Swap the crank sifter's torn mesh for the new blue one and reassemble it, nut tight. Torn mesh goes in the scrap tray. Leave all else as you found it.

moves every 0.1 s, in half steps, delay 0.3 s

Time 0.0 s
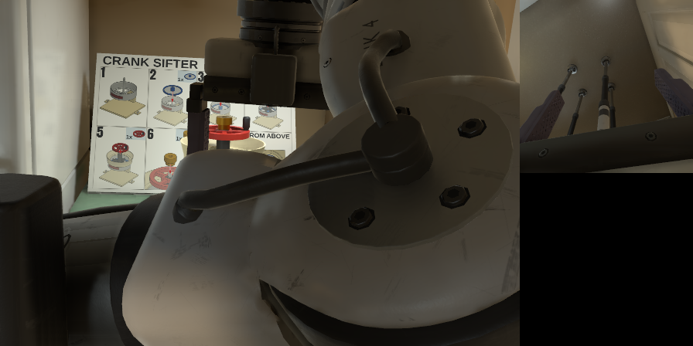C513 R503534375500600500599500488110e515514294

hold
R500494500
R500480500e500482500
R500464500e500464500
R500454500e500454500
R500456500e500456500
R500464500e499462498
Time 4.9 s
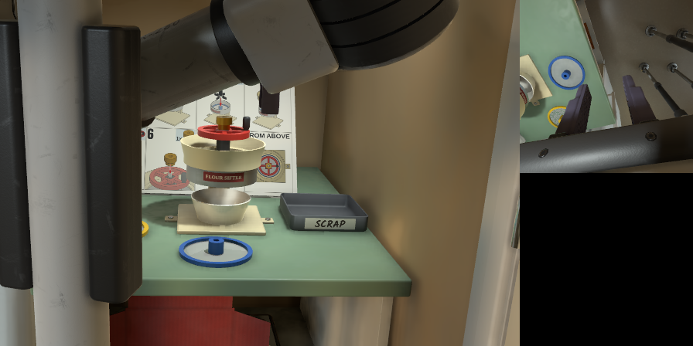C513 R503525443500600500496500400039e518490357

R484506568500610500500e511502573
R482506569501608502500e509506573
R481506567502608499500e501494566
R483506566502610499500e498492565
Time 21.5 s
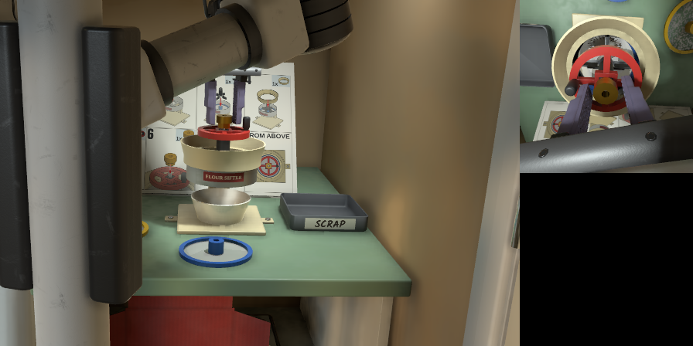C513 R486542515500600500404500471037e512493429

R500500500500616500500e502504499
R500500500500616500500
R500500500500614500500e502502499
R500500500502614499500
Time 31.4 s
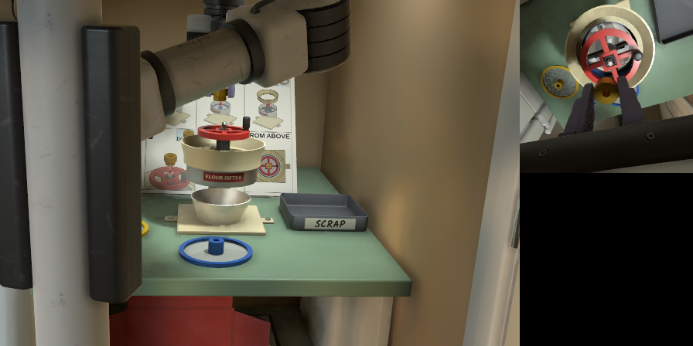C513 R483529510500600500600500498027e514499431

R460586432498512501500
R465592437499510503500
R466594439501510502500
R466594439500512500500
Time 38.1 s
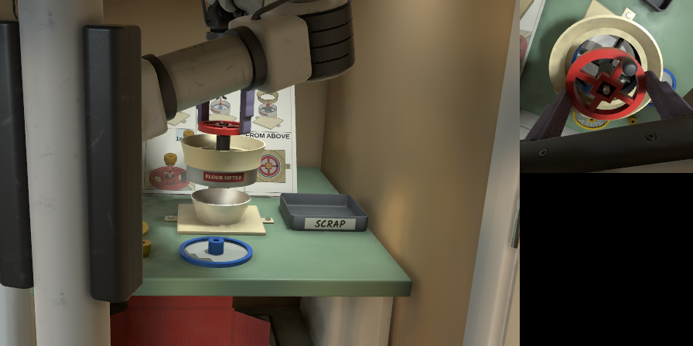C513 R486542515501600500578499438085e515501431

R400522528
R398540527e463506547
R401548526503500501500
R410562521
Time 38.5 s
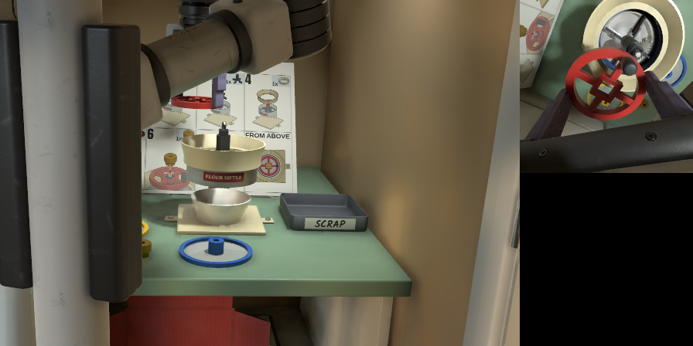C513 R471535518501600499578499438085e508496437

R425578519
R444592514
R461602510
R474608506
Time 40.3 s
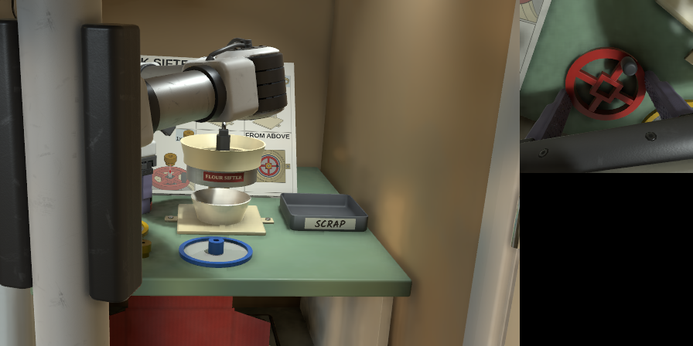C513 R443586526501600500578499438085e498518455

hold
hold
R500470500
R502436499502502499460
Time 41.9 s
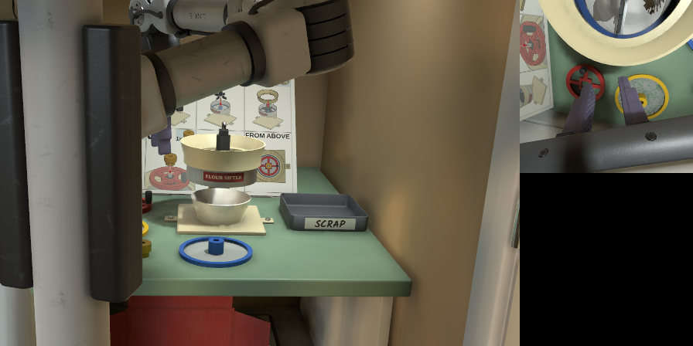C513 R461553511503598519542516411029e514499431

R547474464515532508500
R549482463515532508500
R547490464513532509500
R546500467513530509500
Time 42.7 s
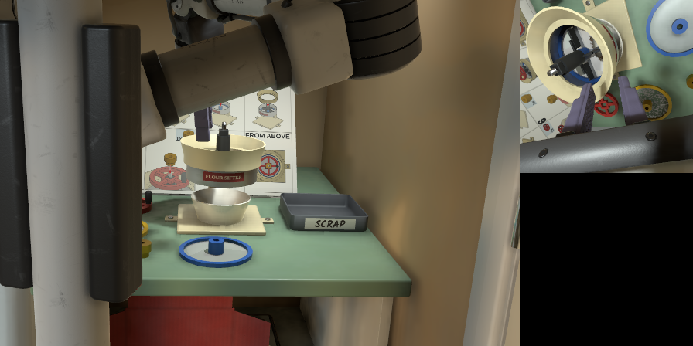C513 R481544496506592538496538408029e525496399

R502522508
hold
hold
R500500500
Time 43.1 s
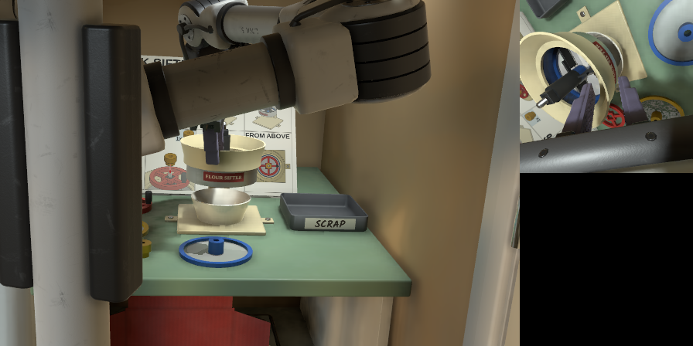C513 R484553498506591540488540409029e527502396

hold
R501502502
R502502504500500500493
hold
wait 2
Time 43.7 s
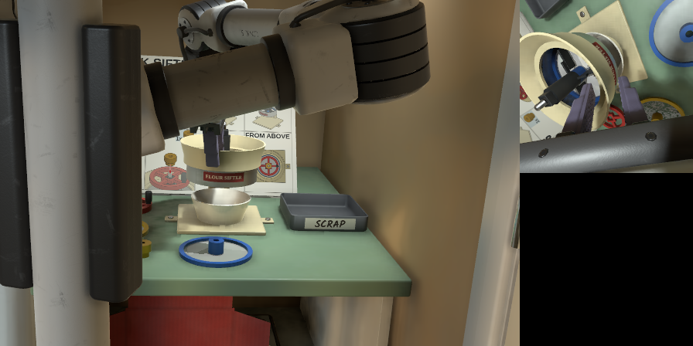C513 R484554498506591540488541409029e527502397

R500500500500500500493
hold
R500500500500500500494
hold
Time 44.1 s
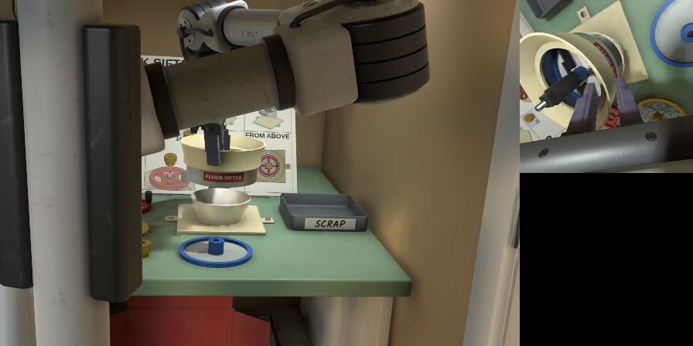C513 R485554499506591540488541409016e527502397

R500500500500500500497
hold
R500500500500500500497
hold
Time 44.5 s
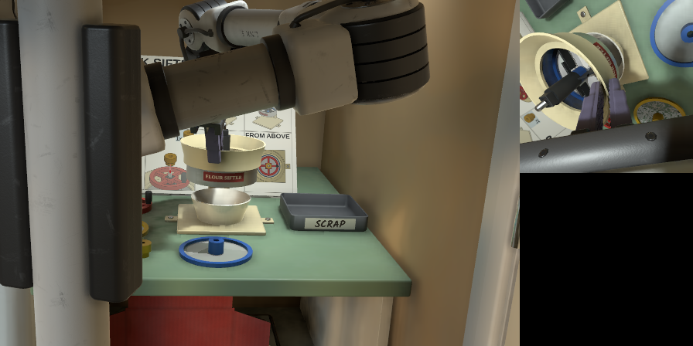C513 R484554499506591540488541409006e527502397

hold
hold
R502468499
R506434495
R521412483
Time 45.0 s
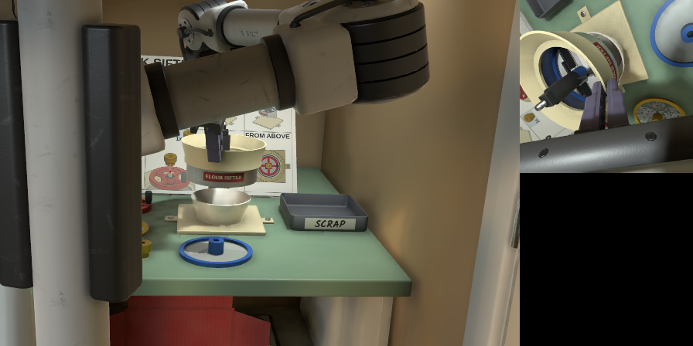C513 R484554499506591540489541409004e527502397

R536410469
R553420454
R564436444502500499500
R574466437
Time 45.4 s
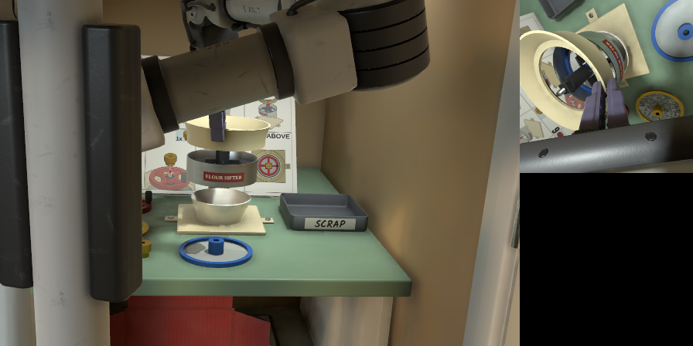C513 R486543497506591540489541409004e526498395

R578496436
R570536442
R556568451
R545590460501502497500
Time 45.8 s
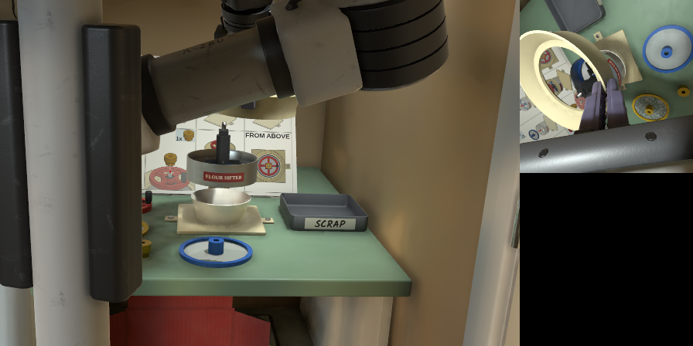C513 R499529486506591541489541410004e526497379

R539596466
R537596466
R537596466
R537598466
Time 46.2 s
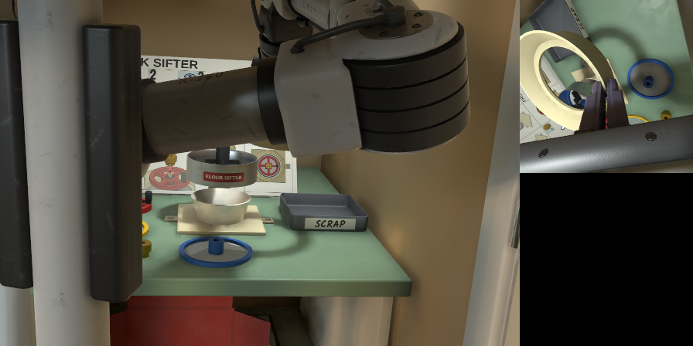C513 R512542475507591541489542410004e527508365

R534596470
R524588477
R515578486
R506558495
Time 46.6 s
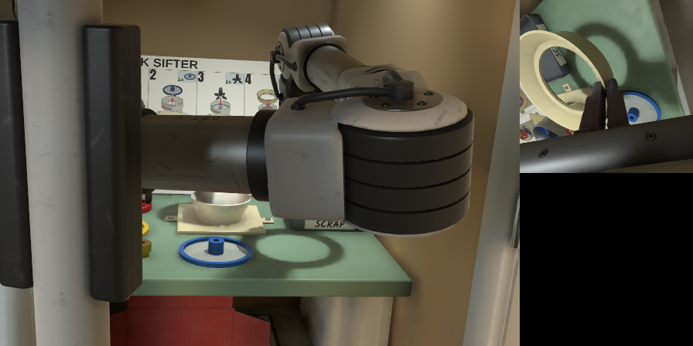C513 R520562468507591541488542410004e525521355

R503538496
R500518500
R500504500
hold
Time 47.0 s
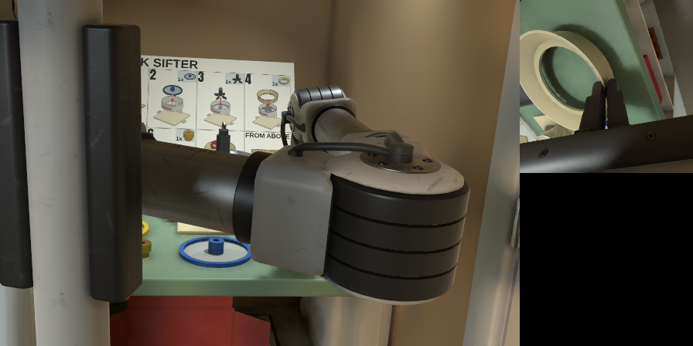C513 R523579465507591541488542410004e524530350

hold
hold
R500502500
R500504500
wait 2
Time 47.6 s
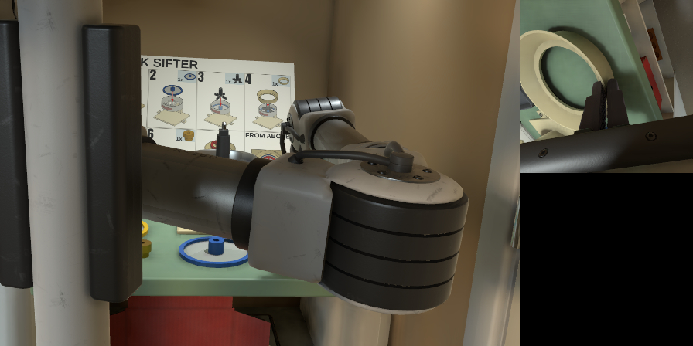C513 R524581465507591541488542410004e524531350

R500504500500498500525
hold
R500504500500500500500
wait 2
R500500500
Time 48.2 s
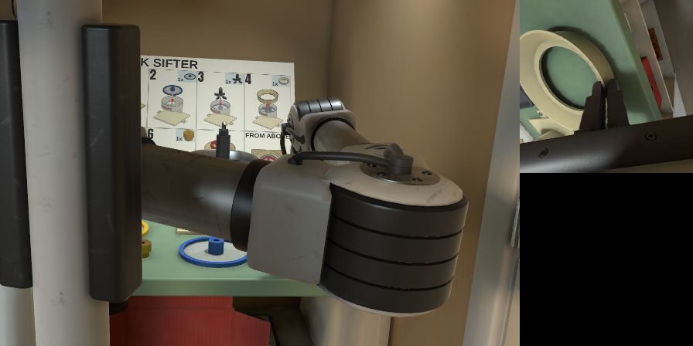C513 R524581465507591542489542410004e523531350

hold
hold
hold
hold
R497470490
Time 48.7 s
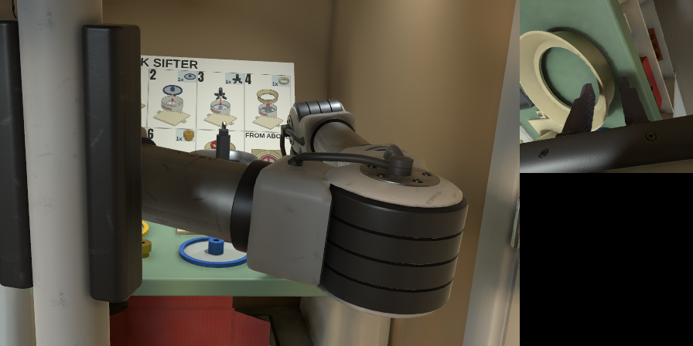C513 R524582465507591542489542410029e523531350

R493436481497498499512e496472487
R489410487495496498500
R483402502493494499500
R480400519490492498500
R478400528490490498500
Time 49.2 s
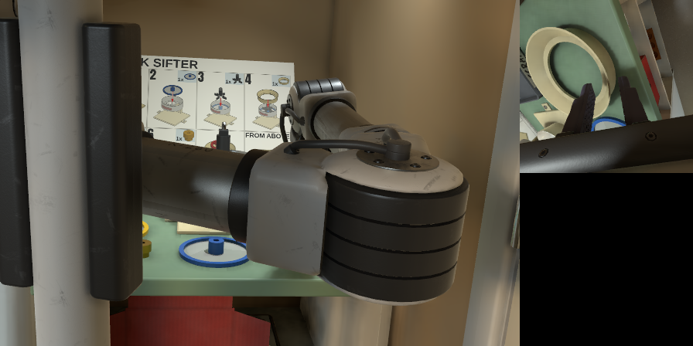C513 R523573462507591541490541409029e523528349

R478402533490488498500
R476404538488488497500
R470412548488488497500
R462424559488486497500
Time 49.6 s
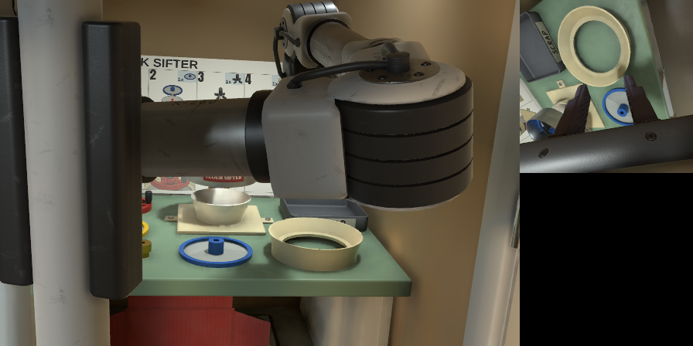C513 R518552466506593535496535407041e525515356

R452446570486486498500
R448464581486486498500
R444482587487486500500
R444494590488486499500
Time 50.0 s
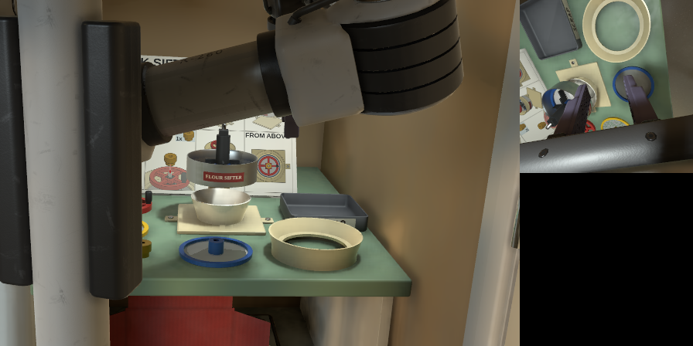C513 R511534477505596527506526404041e526500373

R441500589488486499500
R441504589488486499500
R443506588487484500500
R446514582484482499500
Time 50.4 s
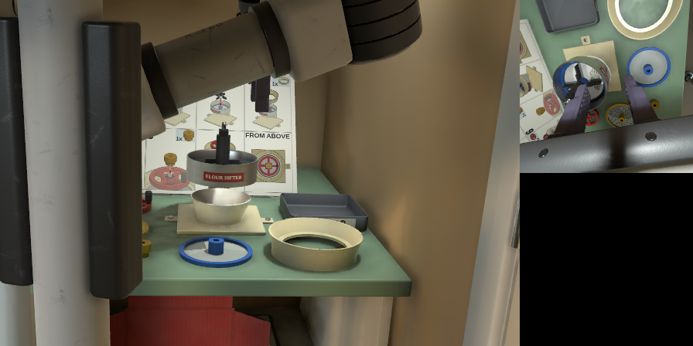C513 R499530495503598517516516403041e524493398

R462536554482480500500
R481558525483482502500
R496576506490488503500
R501580502
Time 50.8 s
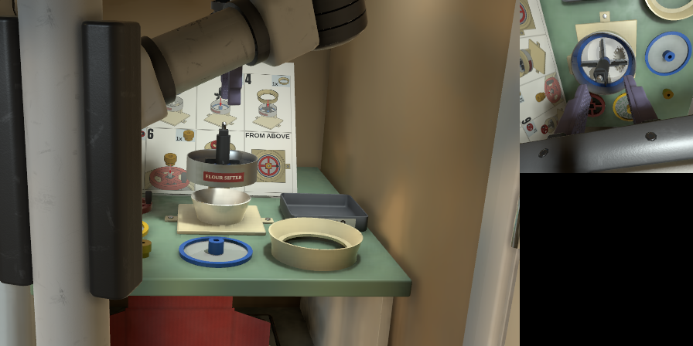C513 R488533513502600506528505404041e515492423

R500568500
R500546500
R499522498
R499508498
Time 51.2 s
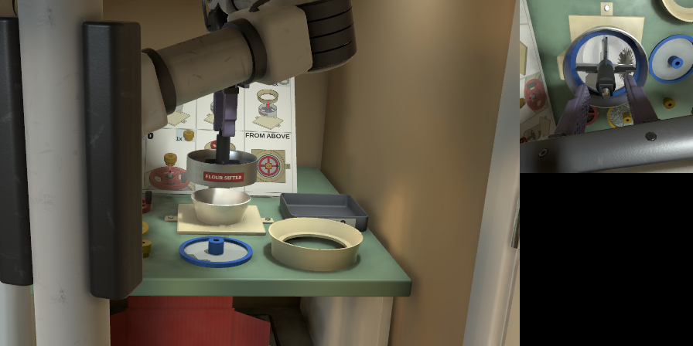C513 R486548515500600500535499406041e514499430

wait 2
R501500502
R502498504499500498460
R501498502499500498460
R498500501500500500460
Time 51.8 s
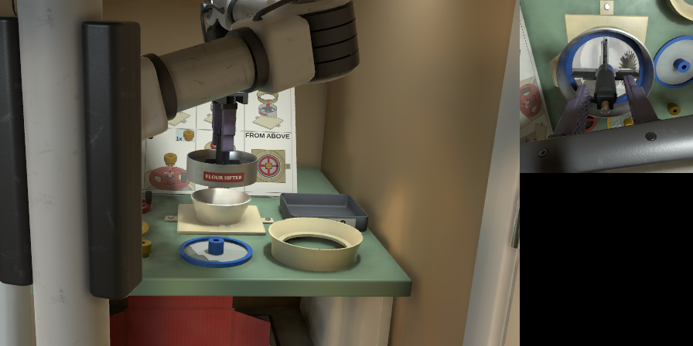C513 R486553514500600500535500406041e516502430

hold
R500500500
R500500500500500500468
hold
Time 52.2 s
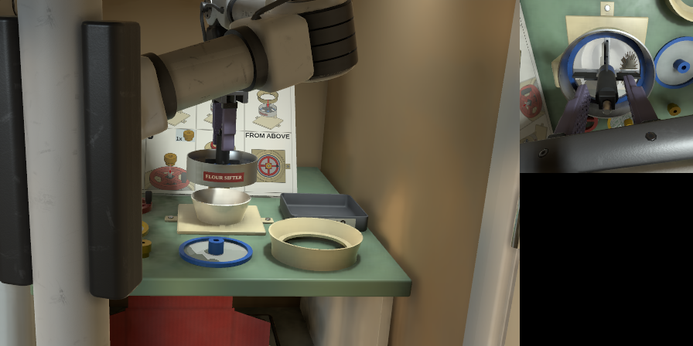C513 R486552515501600500535499406041e515501430

hold
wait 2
R500468500
R500434500
R501410502
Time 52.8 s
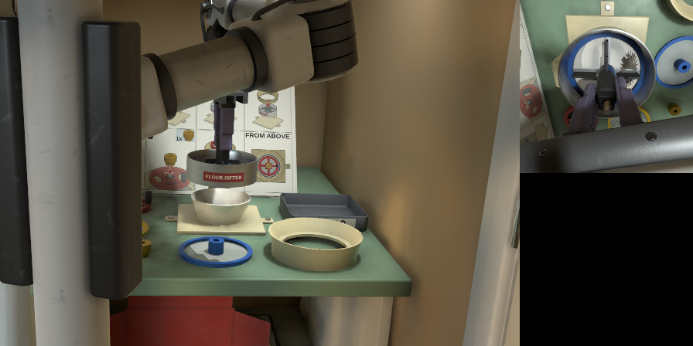C513 R486552515501600500535499406022e515502430

R501402502
R503396501
R510400493
R532432474
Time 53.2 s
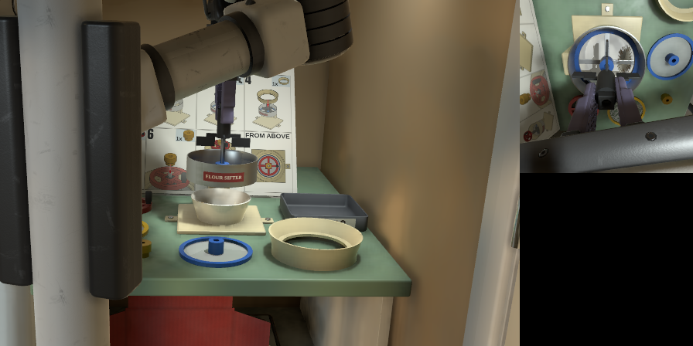C513 R486539515501600499535499406022e513496430

R557470452
R571508441500500500500
R574534437
R569550440
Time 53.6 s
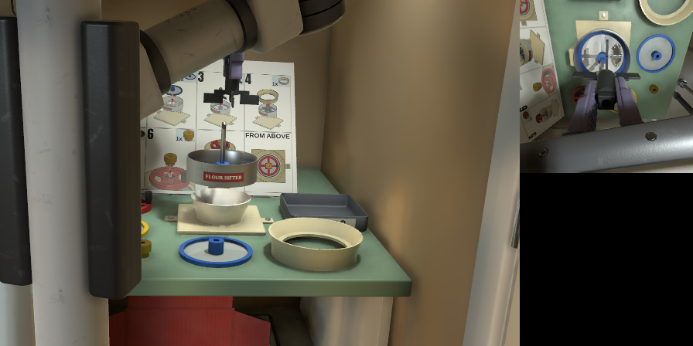C513 R491521511501600500535500406022e510488429

R566558443500500500500
R561566448
R556572451e526532439
R551578455
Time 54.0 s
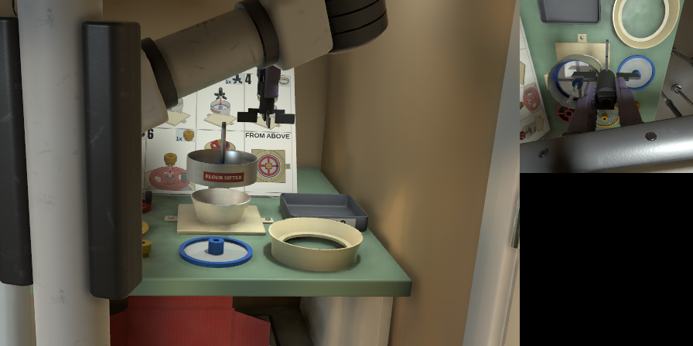C513 R506529499501600500535500406022e519492414

R550580456
R549580459
R545580460
R533572473502500499500
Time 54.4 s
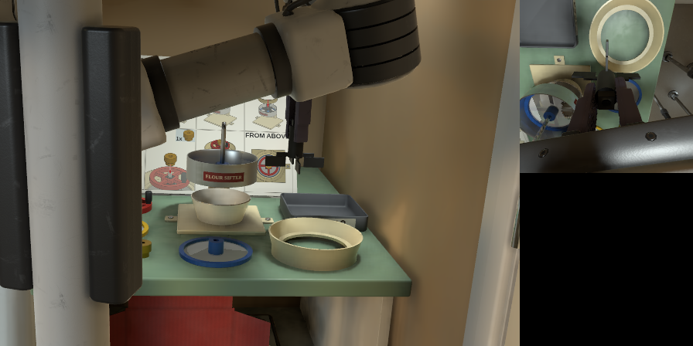C513 R517544489501600500535500406022e525499401

R519560484
R507536492
hold
hold
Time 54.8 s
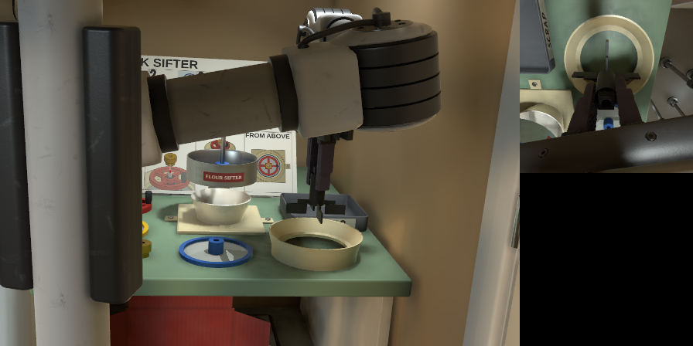C513 R526560482501600501535501406022e529508392

hold
hold
R500522500498500501500
R498544501
R498550501
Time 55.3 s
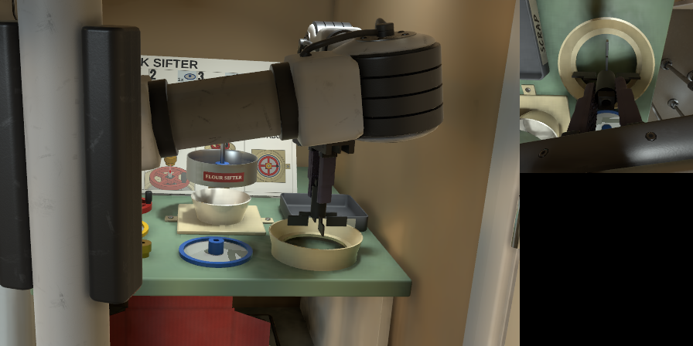C513 R526563481501600501535501406022e529510390

R498540501
R499530498
R499524498
R500514500
